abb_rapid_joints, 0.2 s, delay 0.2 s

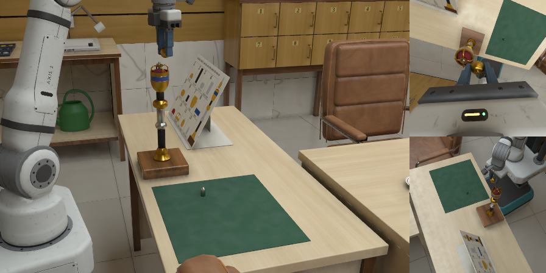R joints -32 15 78 -1 87 -159, 498 266 399, 0 -1 -100, 18 -98 1, 31. Torso joints 381. Camera 20 -939 651, 42 83 -37, 89 -45 1
MoveAbsJ [-31.6,15.2,78.0,-0.6,86.9,-158.9], vmax, fine, tool0;
g_MoveTo 31.0;
Set_torso [381.0];

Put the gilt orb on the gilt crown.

MoveAbsJ [-35.3,18.2,71.8,-0.2,90.2,-165.6], vmax, fine, tool0;
g_MoveTo 22.4;
